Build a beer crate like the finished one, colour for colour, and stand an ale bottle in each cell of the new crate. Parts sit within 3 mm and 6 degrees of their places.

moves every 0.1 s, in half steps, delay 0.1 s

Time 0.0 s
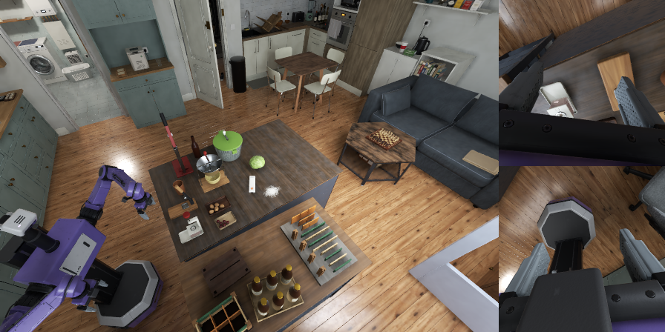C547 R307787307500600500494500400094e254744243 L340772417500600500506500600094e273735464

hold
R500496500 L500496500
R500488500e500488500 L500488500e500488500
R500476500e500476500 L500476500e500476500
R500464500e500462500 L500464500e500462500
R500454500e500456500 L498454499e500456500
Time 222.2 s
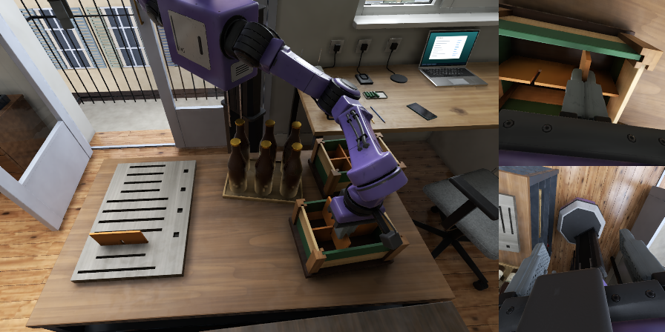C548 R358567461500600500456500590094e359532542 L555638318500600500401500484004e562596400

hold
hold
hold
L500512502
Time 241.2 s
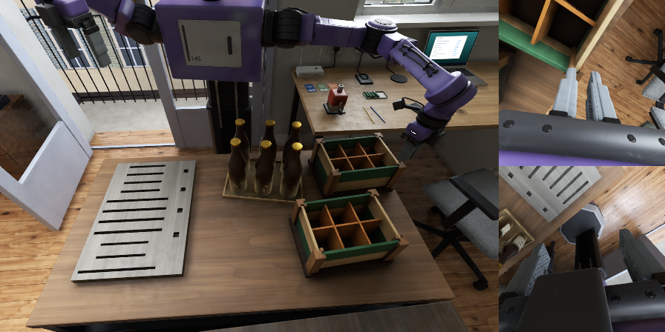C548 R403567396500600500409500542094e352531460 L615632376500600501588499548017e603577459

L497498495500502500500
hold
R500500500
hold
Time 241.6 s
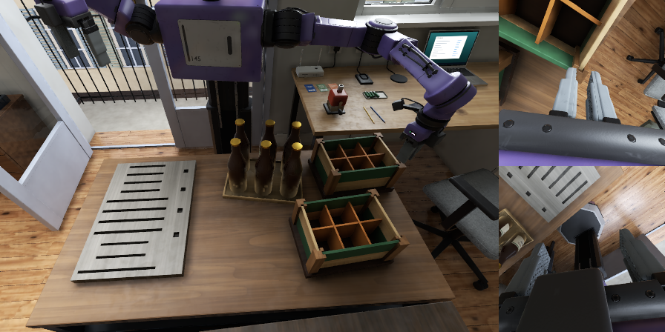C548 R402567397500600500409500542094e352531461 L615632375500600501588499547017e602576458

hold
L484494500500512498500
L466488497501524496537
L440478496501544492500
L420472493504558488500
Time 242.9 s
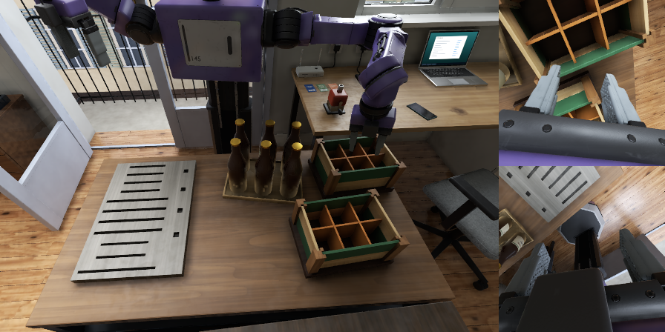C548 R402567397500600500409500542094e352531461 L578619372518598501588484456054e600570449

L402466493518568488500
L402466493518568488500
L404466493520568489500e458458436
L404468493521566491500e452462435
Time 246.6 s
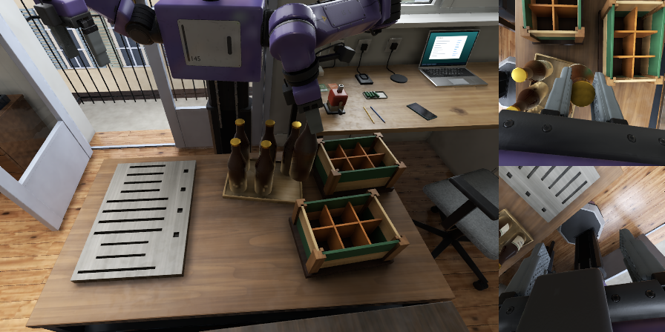C548 R402567397500600500409500542094e352531461 L541590362538593500496501400028e579546422

L582474418500520500500
L582478416500520500500
L582480416500518500500
L580480416498518500500
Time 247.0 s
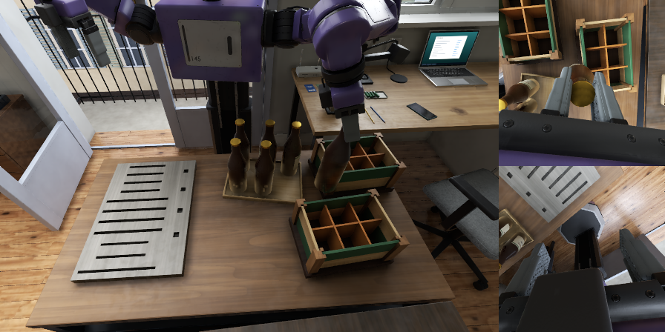C548 R402567397500600500409500542094e352531461 L556584347537593495485501401028e579551419

L582484416498520500500
L582488416498520498500e465528461
L579498420500518498500
L572510427500516498500
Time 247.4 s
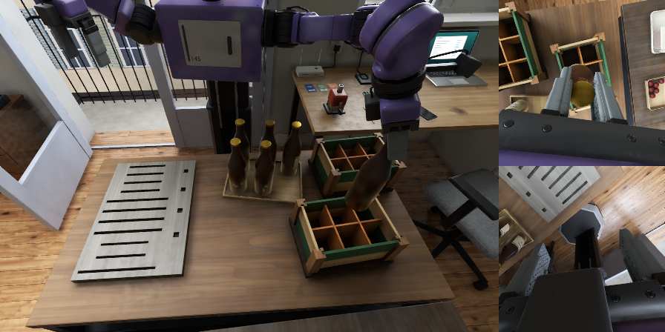C548 R402567397500600500409500542094e352531461 L571581331536593490473500404028e574555413

L552522446500514498500
L531528468498510498500
L512524485
L505514497
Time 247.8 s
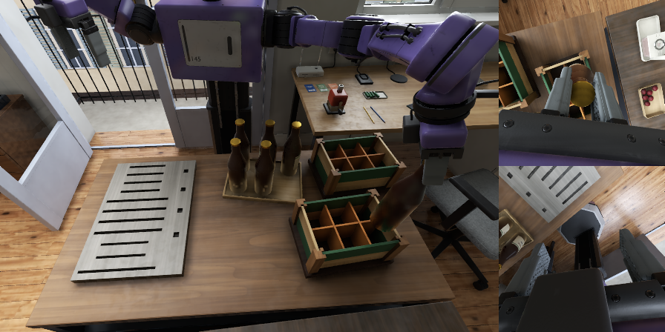C548 R402567396500600500409500542094e352531461 L582585320535593488465501406028e567558407

L500506502
hold
hold
hold
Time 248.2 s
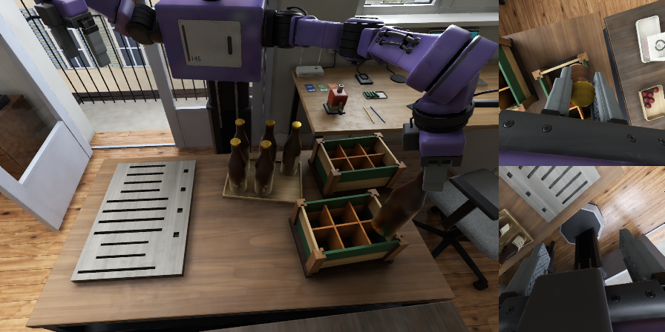C548 R402567397500600500409500542094e352531461 L583588319536593487464501407028e567559407

hold
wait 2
L497494504
hold
hold
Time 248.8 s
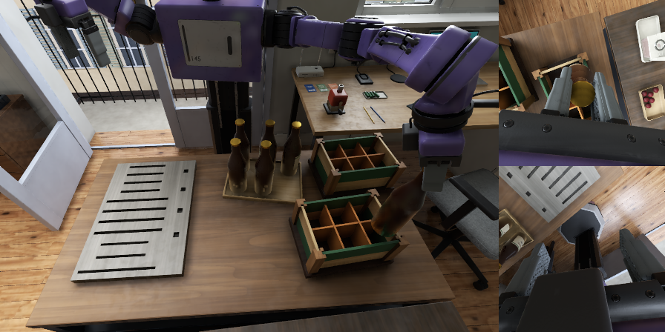C548 R402567397500600500409500542094e352531461 L583588319536593487464501407028e567559407

hold
L500502502
L500508502
L501514504500500498500
L501514504500498498500
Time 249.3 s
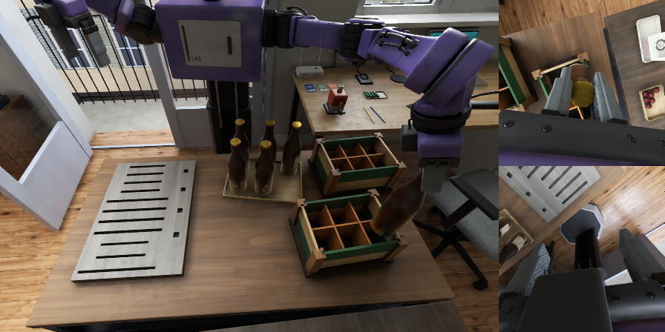C548 R402567397500600500409500542094e352531461 L583589319536593487464501407028e568559408

L499512504
L500512502
L498518502
L500526502
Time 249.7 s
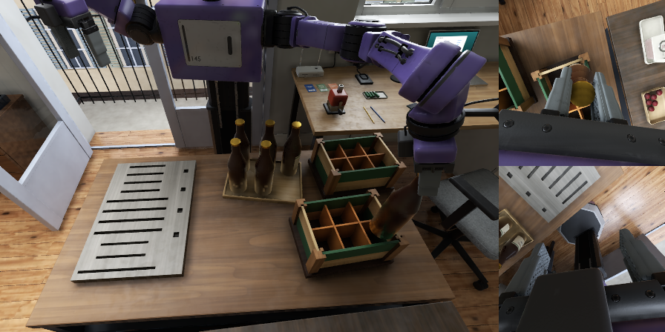C548 R402567397500600500409500542094e352531461 L583592320536592487465501406028e569561408

L498532502
L500532502
L498520502
L499506504
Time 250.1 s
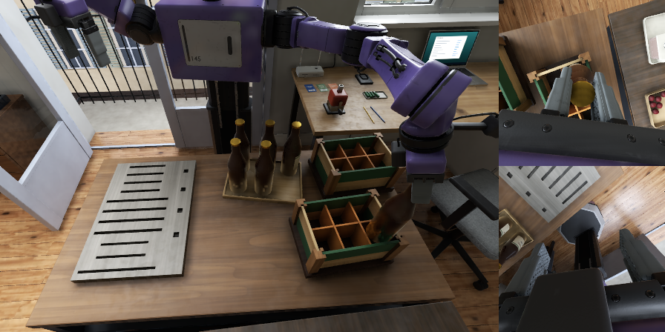C548 R402567397500600500409500542094e352531461 L583599320536592487465501406028e571563409

hold
hold
L498494502
L498498500
L498512500e502514500
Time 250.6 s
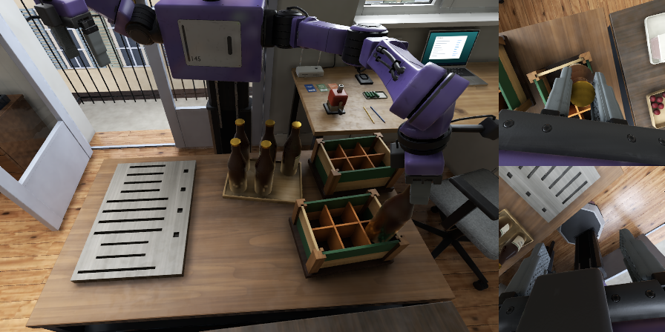C548 R402567397500600500409500542094e352531461 L583599320536592487465501406028e571563409

L498530500
L498550502
L498562500
L500564502
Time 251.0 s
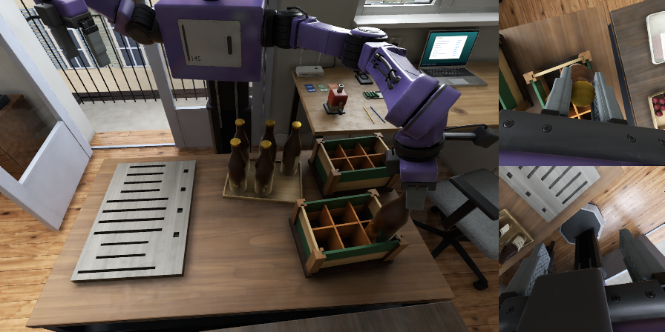C548 R402567397500600500409500542094e352531461 L583605320537592487465501406028e572566409

L498556502
L498536502
L498520502500500500516
L498506502
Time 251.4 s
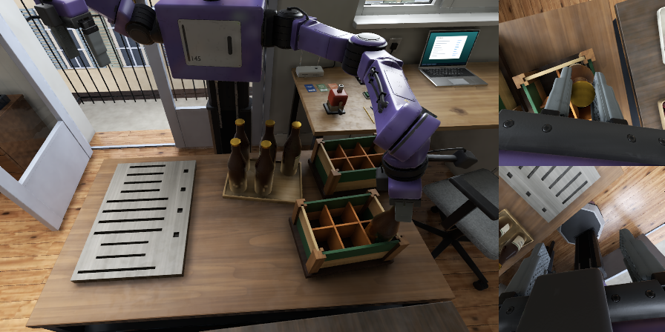C548 R402567397500600500409500542094e352531461 L583616319537592487465501406028e573570410

hold
hold
hold
hold
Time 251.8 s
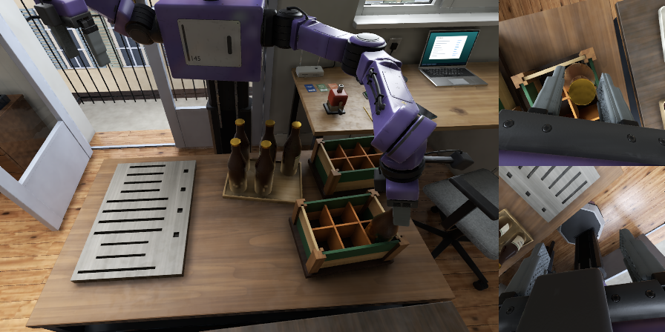C548 R402567397500600500409500542094e352531461 L583617320537592487465501406044e573570410

hold
hold
L500478500
L500452502
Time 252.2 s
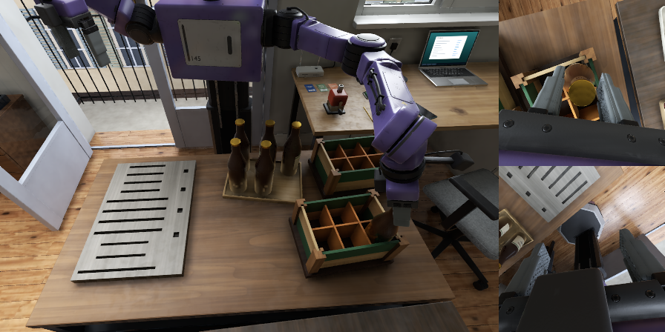C548 R402567397500600500409500542094e352531461 L583617320537592487465501406044e573570410

L495420507e498476500
L485404522500498500510e505470507
L464422554500492500500e529476526
L448458584500488500500
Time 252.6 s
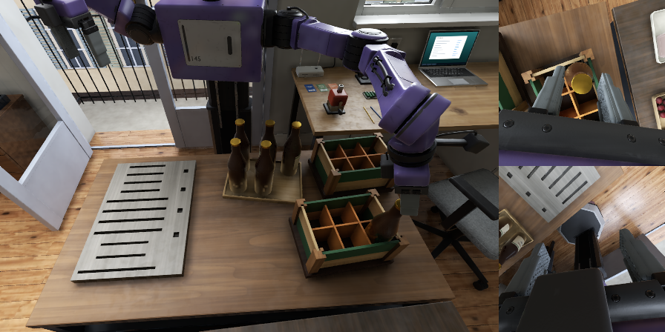C548 R402567397500600500409500542094e352531461 L582605321536592487465501406053e574566410

L439488605500484500500
L435498610502484500500
L432500612502482502500
L430502612504482503500
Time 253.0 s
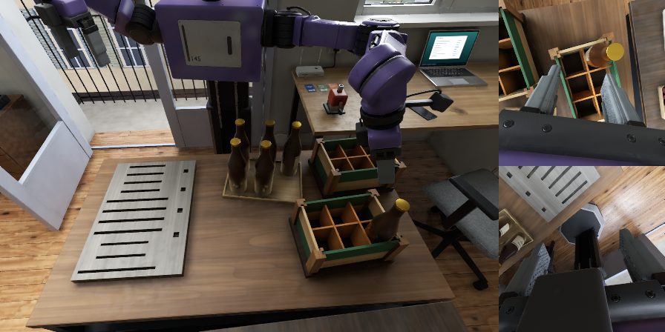C548 R402567397500600500409500542094e352531461 L571599338538592489473500404054e583563420

L430502612504482503500e527488538
L430502612504484501500
L432500612502484500500
L432500612502482502500
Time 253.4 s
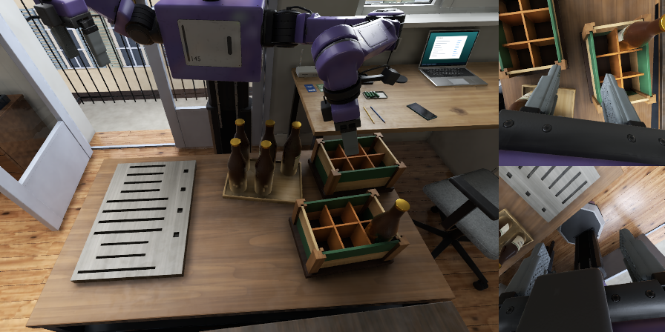C548 R402567397500600500409500542094e352531461 L558599358538592493483500401054e589560427

L432500612504482503500
L433504610504482503500
L435514606504484501500
L441528595502486500500e498488502
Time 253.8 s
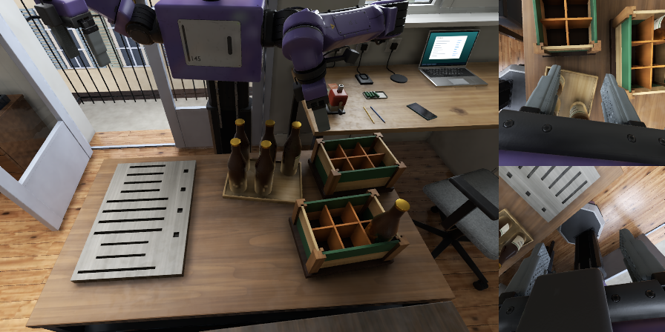C548 R402567397500600500409500542094e352531461 L546598379538592497494500400054e590555432

L459542565502490500500
L479550534
L494538511
hold
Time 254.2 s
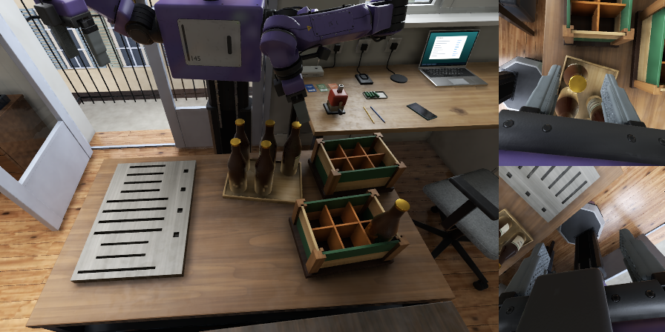C548 R402567397500600500409500542094e352531461 L537605392539592500500500400054e590554432

L500504502
hold
hold
hold
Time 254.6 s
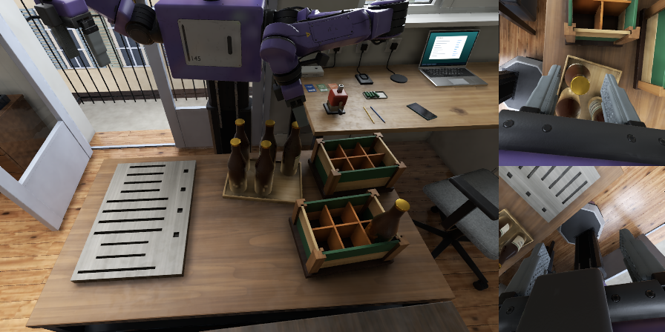C548 R402567397500600500409500542094e352531461 L537607392538592500500500400054e590555432

hold
L502502498
L503502496
hold
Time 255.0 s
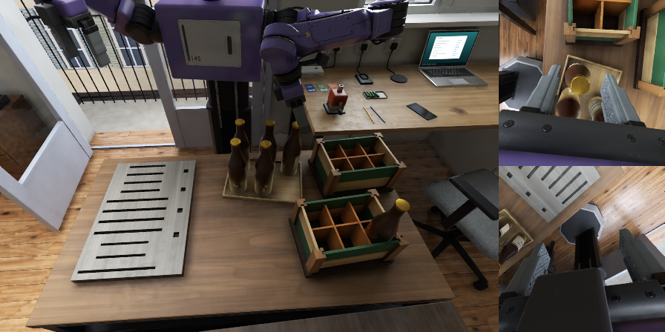C548 R402567397500600500409500542094e352531461 L537608392538592501500500400054e590555432

hold
hold
L498524500500498500500
L498546502500498502500
L498562502
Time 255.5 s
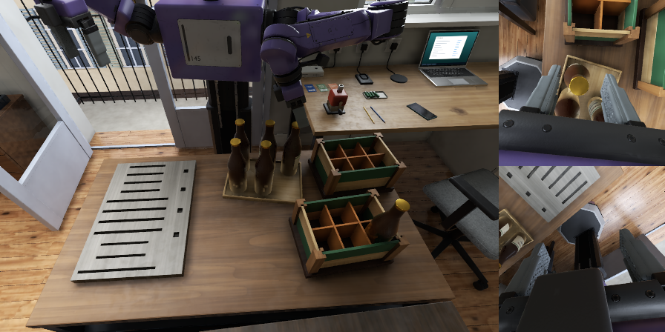C548 R402567397500600500409500542094e352531461 L537609392538592501501500400054e590556431

L498558500
L500540500
L500520500
hold
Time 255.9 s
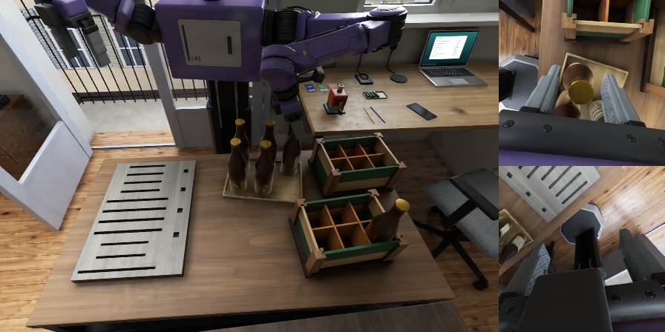C548 R402567397500600500409500542094e352531461 L537619392537593501501501400054e591560430

hold
hold
L500500500500500500460
L500500500500500500460
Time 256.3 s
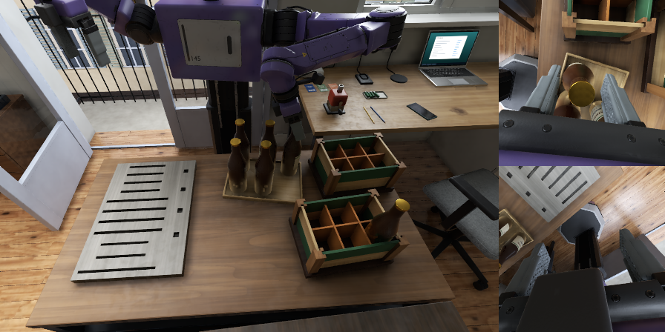C548 R402567397500600500409500542094e352531461 L537620392537593501501500400054e591561430

L500500500500500500460
L500500500500500500490
L500488500500500500490
L500468500500500500490e501494504
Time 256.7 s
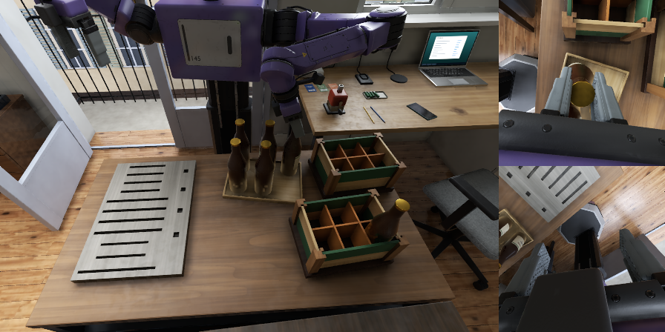C548 R402567397500600500409500542094e352531461 L537620392537593501501500400028e591561430

L498438500
L498408500
L503386494
L513378482498502500500
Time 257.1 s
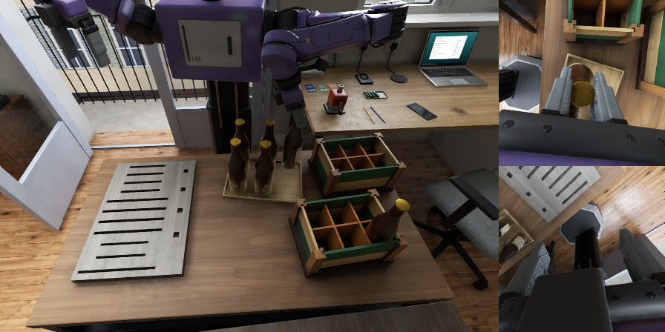C548 R402567397500600500409500542094e352531461 L537608392537593502501501400028e590557431

L527390461498508500500
L545410439498512500500e493460519
L559432421498516500500e496470516
L569448410498518500500e495486503
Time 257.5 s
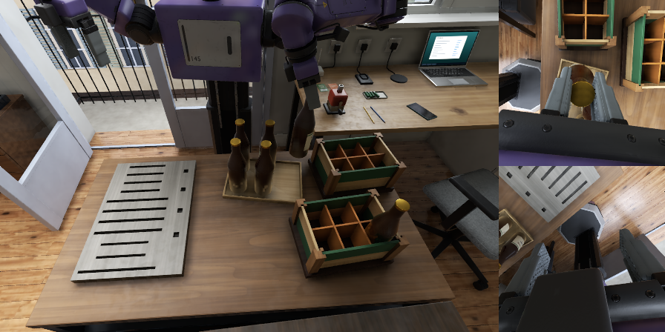C548 R402567397500600500409500542094e352531461 L543589384537593500496501400028e589548434

L573460407498518500500e497500494
L573468405498518498500e496506487
L573470405498520498500
L573472405498520498500
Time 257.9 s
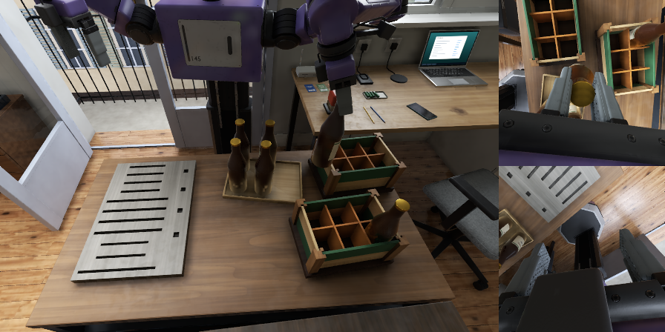C548 R402567397500600500409500542094e352531461 L557582366537593495485501401028e588547434

L574474403500520500500
L574478403500520500500
L571494407498520500500
L568518412498518498500
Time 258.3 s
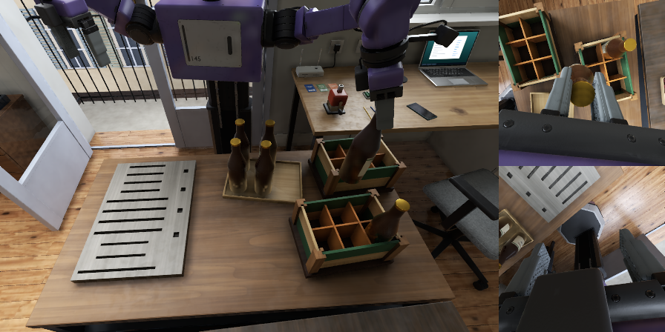C548 R402567397500600500409500542094e352531461 L571578348536593491472501404028e585549428

L554536433498514498500
L534544458500510498500
L515538482
L505526497
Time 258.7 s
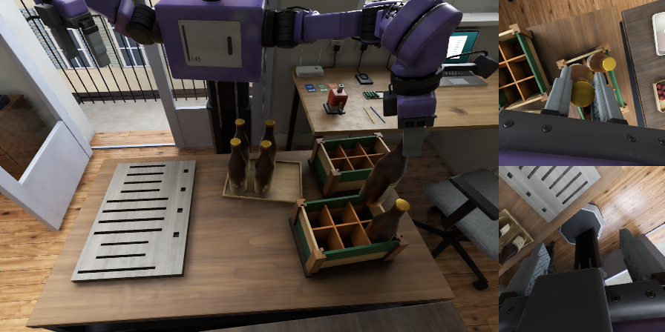C548 R402567396500600500409500542094e352531461 L580585336535593487464501407028e583554422

L498512502
hold
hold
hold
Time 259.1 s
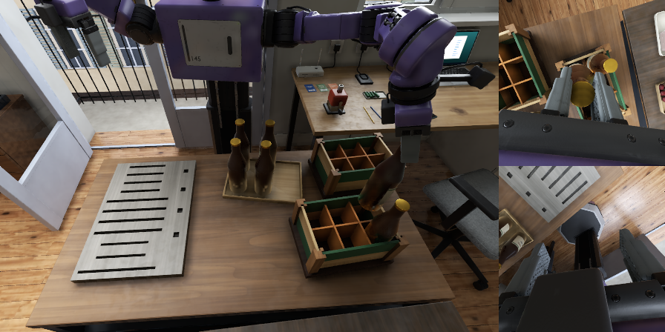C548 R402567397500600500409500542094e352531461 L580588336535593487464501407028e583555422

hold
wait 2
L497496504
L497496504
hold
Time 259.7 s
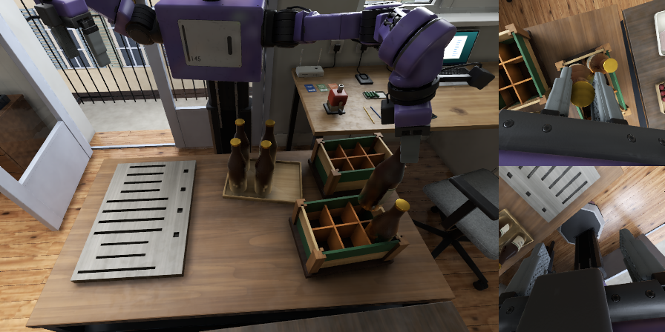C548 R402567397500600500409500542094e352531461 L580588336535593487464501407028e583555422

hold
L500502502e502510498
L500508502
L502514502498500498500
L500514502
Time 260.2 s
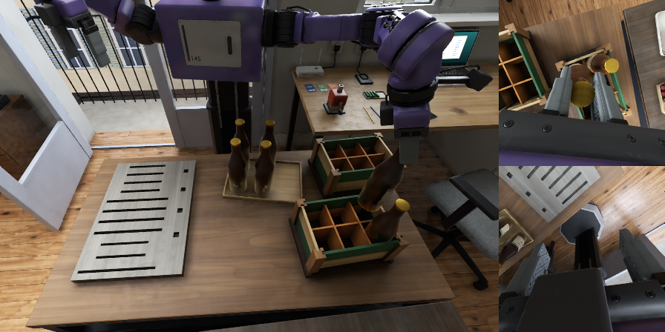C548 R402567397500600500409500542094e352531461 L580589337536593487464501407028e584557422

L500514502500498498500
L500512502
L500518502
L498526502
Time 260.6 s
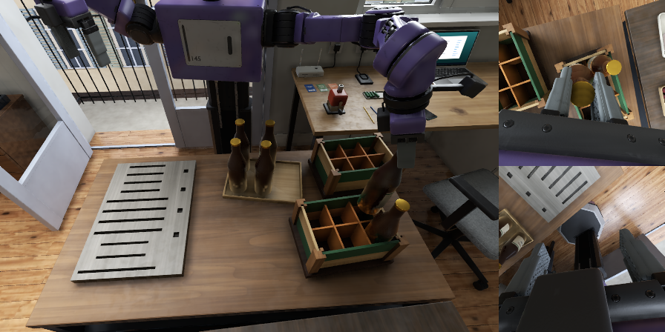C548 R402567397500600500409500542094e352531461 L581592336537592487465501406028e584558422

L500534502
L500532502
L500520502
hold
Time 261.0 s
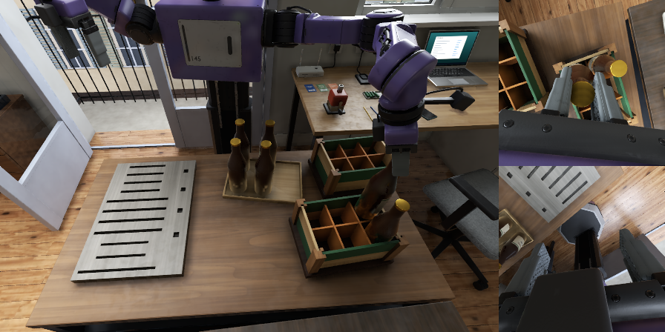C548 R402567397500600500409500542094e352531461 L581599337537592487465501406028e585560423

hold
hold
hold
L498512502
